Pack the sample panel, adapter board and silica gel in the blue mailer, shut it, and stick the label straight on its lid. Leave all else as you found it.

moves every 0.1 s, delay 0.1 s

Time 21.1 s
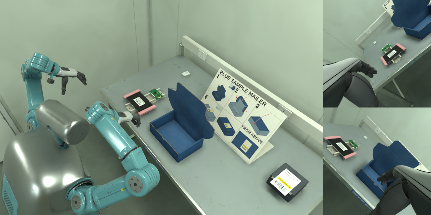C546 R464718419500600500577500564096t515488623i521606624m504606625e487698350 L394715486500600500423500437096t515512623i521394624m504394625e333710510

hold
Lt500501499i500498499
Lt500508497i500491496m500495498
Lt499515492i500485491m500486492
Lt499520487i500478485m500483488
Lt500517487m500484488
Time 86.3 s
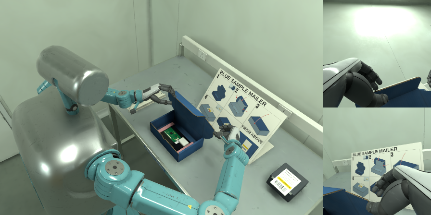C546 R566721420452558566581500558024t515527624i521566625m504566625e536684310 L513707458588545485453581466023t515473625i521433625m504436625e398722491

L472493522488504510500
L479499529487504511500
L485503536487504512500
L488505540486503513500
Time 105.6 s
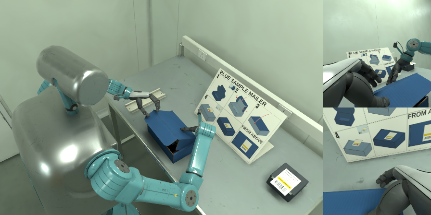C546 R539750442438560551576562520087t517496624i521598625m504597625e521723346 L493728453548569446412535467036t515478624i521428626m504428625e382699504

L521500454495494508500e549530487
Rt495502500 L515502456495493509500e545529483
Rt495502500 L503506460493493510500
L494509464493493510500
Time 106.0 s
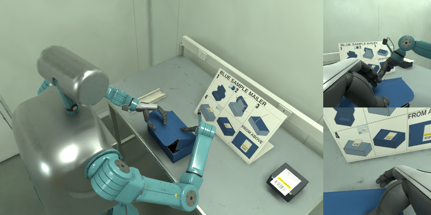C546 R539750442438560551576562520087t517495624i521598625m504597625e521723346 L501729433544570444412520456035t515478624i521428626m504428625e401713498

Rt494502500 L491512469494493509500
L493513475496494506500
Rt494502500 L497516486499496501500
L501518495503499496500
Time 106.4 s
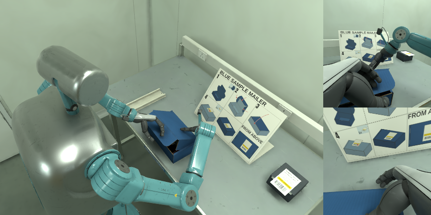C546 R539750442438560551576562520086t515496624i521598625m504597625e521723346 L497734421542570443416507447035t515478624i521428626m504428625e409723489

L503517500506500491500e487509494
L503517502508500487500e483509493
R499500499t499501500 L504516503509500486500
L505516504510500485500
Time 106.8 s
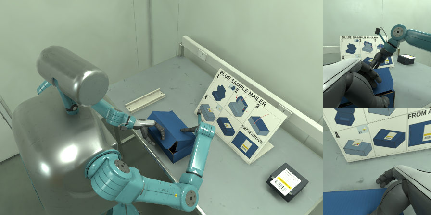C546 R539751442438560551576561520085t512497624i521598625m504597625e521723346 L499741421553568449418524448034t515478624i521428626m504430625e404728485

R499500499t500500499 L506515505510500485500m500497501
Rt501500499 L507514505510500486500m500496501
R499501500t501499500 L509513506509499486500
R498501499t501499500 L510512507508500486500m499495501e491510485
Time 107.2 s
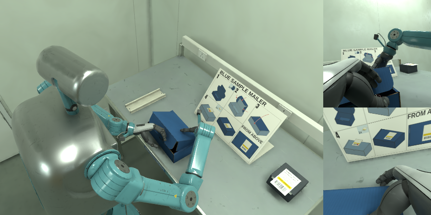C546 R539750441438560551576561520085t513498624i521598625m505599625e521723346 L501746423567562459426549453034t515478624i521428626m505430625e396733479

Rt501499500m499497500 L510511507508500488500e494508488
R498501500 L509509506506500492500m499495501
Rm498495500 Lm499494501
Rt500499500 L503502503500500499500
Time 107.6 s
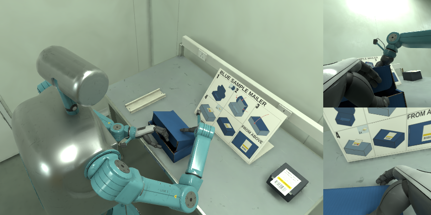C546 R538750441439560551577561521087t515497624i521598625m505600625e521723345 L505749425576554465435564459035t515478624i521428626m505429625e393736474

Rt500499500m498494500
hold
R498501499500501500500m498494501 L502501502
R497502499502501497500m498493501 L502503502
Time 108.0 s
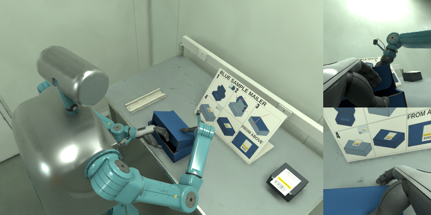C546 R538750441439560551577561521088t515496624i521598625m505600625e521723345 L505749425577554465436565459036t515478624i521428626m505427625e392737473

R495503498504501494500t500500501 L501506502m498496501
R494504497505501493500t499501501m498493500 L500507501m498497501
R494505497505500493500m498493500 L500507501
R494505498504500493500t497502500i500499500m499497500 L500507502
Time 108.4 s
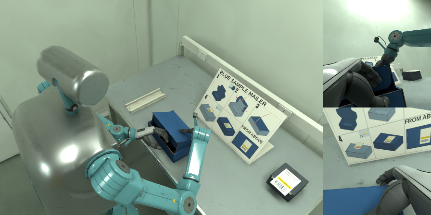C546 R538751441445562556582552523088t518495625i521598625m504599625e519726341 L504751424577554465436565459035t515478624i521428626m504428625e391737472

R494505498503500493500t497507501i500496501m500498500 L500507502
R495506498503500494500t497512501i499492501m501496500 L501505501
R495506499503500494500t496513501 L502503502
R496506499503500494500 L502501502m500495501
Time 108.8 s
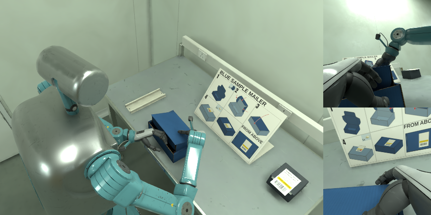C546 R537752440450563560586544526083t521497625i521592626m504600625e517728337 L503754424577554465436565459035t515478624i521428626m503429625e390738470

R496507499502500495500t494510501i500498500 L502500502
Rt493506500i500499500 Lm501494501
Rt492504500i500501500m500497500 Lm501493501
Rt492502500i500502500
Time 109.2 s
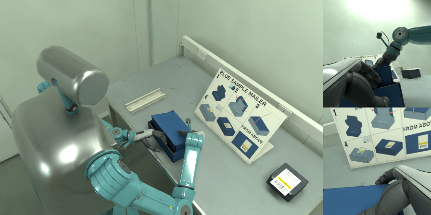C546 R537752440453563562588539528081t523499625i521592626m505599625e515729335 L503755424576554465436564458034t515478624i521428626m504430625e390738470

Rt492501500 Lm501492501
Rt492500500i500502499m500498500 L501497502
R497505500499500498500 L498492500m500492500
Rt492499500i500502499 L495487500500500501500m500492500
L492480504498501503500
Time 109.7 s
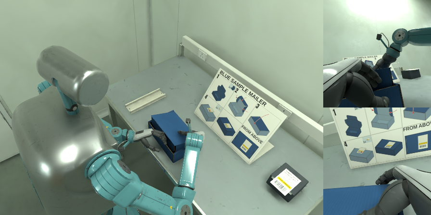C546 R537752440453563562588539527083t523499625i521594625m505599625e515729335 L502753423576554465435564458035t515478624i521428626m505428625e389738470

Ri500501500 L491475509495501506500
L492473514493502509500m499496501e504477533
L495475518493502511500m499503500e509473537
L505480523496500511500m500506500e515473533
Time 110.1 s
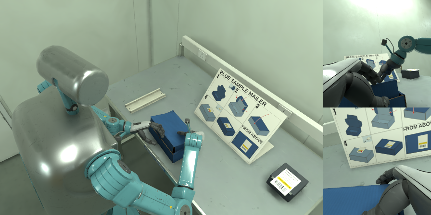C546 R536753440454564561588538527084t521498625i521596625m505598625e515729335 L498743427570559459429554455039t515478624i521428626m504421626e389732479

L513488525499499510500e519477525
L514497521500498508500e515484516
L508506513500498505500e508493507
L501513504
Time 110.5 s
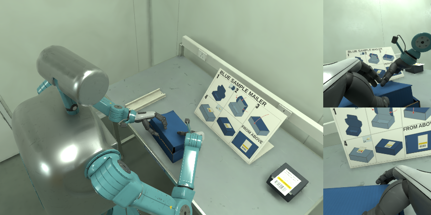C546 R536753440454564561588538527084t521497625i521596625m505598625e515729335 L502740436562566459423543453036t515478624i521428626m504427625e396723490

L496518499
L495518497
L496518497
L497518497
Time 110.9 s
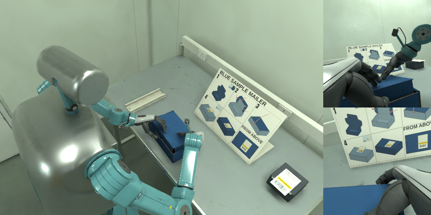C546 R536753440454564561588538527084t516498625i521596625m505599625e515730335 L501747436562567459423543452036t515478624i521428626m505427625e394725488

Rt499498499i500502500m499499500 L497517498500500501500m499502500
L498514499
Rm499498500 L499512499
L499509500m500503499
